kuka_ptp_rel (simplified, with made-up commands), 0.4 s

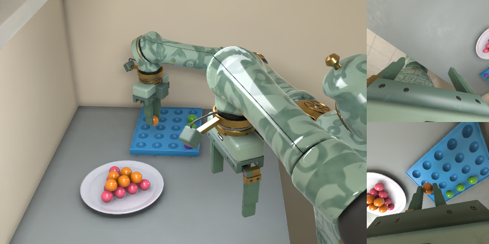R joints -55 80 91 94 140 -138 97, 378 -614 97, -1 -1 -100, -78 -63 1, 25. L joints 149 1 -86 83 -91 121 -135, 407 -66 282, 0 0 -100, 0 -100 0, 110. Torso joints 152. Base. Camera 704 502 813, -30 -79 -53, -93 36 -1

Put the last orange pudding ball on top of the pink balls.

R: PTP_REL {A1 -0.53, A2 11.99, A3 -2.44, A4 -0.73, A5 -0.03, A6 4.98, A7 24.05}
R: GRIP(24.3)
L: PTP_REL {A1 -0.32, A2 0.05, A3 -0.05, A4 0.21, A5 -0.05, A6 -0.23, A7 0.20}
SET_torso({t1 1.7})
